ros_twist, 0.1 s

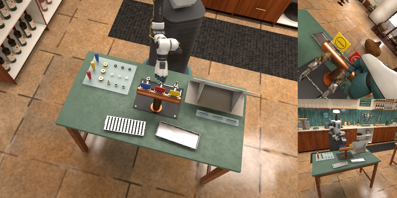R 546 -308 253, 4 -1 -100, 97 -26 4, 8, tips 16 31 124, 15 63 125, 6 44 67, -10 41 59, -22 40 54. Base. Camera 1274 -680 1552, -42 17 -89, 27 96 6

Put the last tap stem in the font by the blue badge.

twist: {linear: {x: 0.000, y: -0.001, z: 0.026}, angular: {x: 0.00, y: 0.00, z: 0.00}}
gripper: {position: 0.009}
thumb: {thumb_x: 0.000, thumb_y: 0.000, thumb_z: 0.000}
index: {index_x: 0.000, index_y: 0.000, index_z: 0.000}
middle: {middle_x: 0.000, middle_y: 0.000, middle_z: 0.000}
ring: {ring_x: 0.000, ring_y: 0.000, ring_z: 0.000}
little: {little_x: 0.000, little_y: 0.000, little_z: 0.000}
cmd_vel: {linear: {x: 0.000, y: 0.000}, angular: {z: 0.00}}
